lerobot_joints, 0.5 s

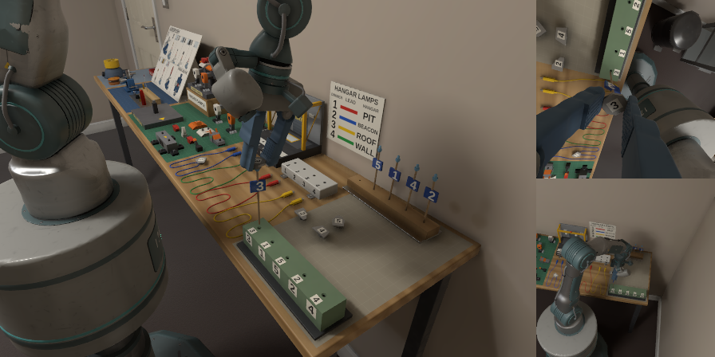R joints 18 11 123 -2 59 -125, 366 -119 1028, -24 5 -97, -93 -30 21, 30. Torso joints 187. Base. Camera 260 -640 1313, 22 83 -52, 96 -27 -2
{"j1.pos": 18.4, "j2.pos": 11.2, "j3.pos": 123.2, "j4.pos": -2.0, "j5.pos": 59.2, "j6.pos": -124.5, "grip.pos": 33, "t1.pos": 187.3, "forward.pos": 0.0, "left.pos": 0.0, "turn_left.pos": 0.0}

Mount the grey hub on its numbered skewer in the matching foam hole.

{"j1.pos": 18.5, "j2.pos": 14.2, "j3.pos": 125.0, "j4.pos": -2.3, "j5.pos": 54.4, "j6.pos": -124.4, "grip.pos": 0, "t1.pos": 187.3, "forward.pos": 0.0, "left.pos": -0.1, "turn_left.pos": 0.0}
